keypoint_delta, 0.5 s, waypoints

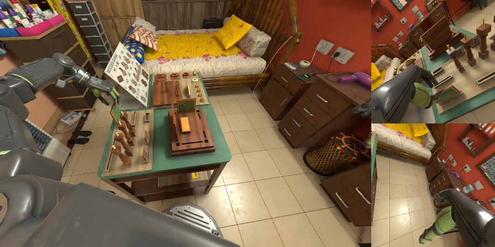R 425 235 193, 0 100 0, 55 0 84, 96, tips 15 -12 123, 21 106 124, 4 106 125, -13 107 122, -28 104 102. L -380 436 500, 1 100 -3, -99 0 -15, 22, tips 15 -28 124, 23 -65 125, 6 -65 125, -10 -40 67, -21 -39 60. Base. Head 18 50. Camera 1354, 0 77 64, 100 0 0

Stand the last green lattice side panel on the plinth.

R500500499500500501500500501 L496540502505501506496500504t500501500i500500500m499501499r499500499l500500500 B500500500
